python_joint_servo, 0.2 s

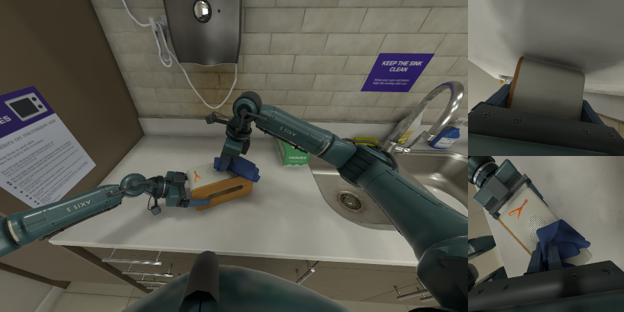R joints 71 25 -62 96 -103 93 -8, 485 -38 144, 8 30 -95, 96 -30 -2, 9. L joints 58 48 -81 101 -68 29 126, 471 46 48, 20 -84 -50, 97 23 0, 100. Torso joints 457. Base. Head -9 40. Camera 114 -13 494, 76 -11 -64, -15 -99 0
right.servo_j([1.234, 0.440, -1.089, 1.672, -1.793, 1.615, -0.148])
right.gripper.move(0.009)
left.servo_j([1.012, 0.837, -1.417, 1.757, -1.195, 0.504, 2.206])
left.gripper.move(0.100)
torso.move(0.457)
base.move(0.000, 0.000, 0.000)
head.move(-0.150, 0.700)

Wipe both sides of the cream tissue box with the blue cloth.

right.servo_j([1.199, 0.372, -1.091, 1.707, -1.855, 1.522, -0.017])
right.gripper.move(0.007)
left.servo_j([1.008, 0.838, -1.413, 1.758, -1.189, 0.504, 2.201])
left.gripper.move(0.094)
head.move(-0.148, 0.699)
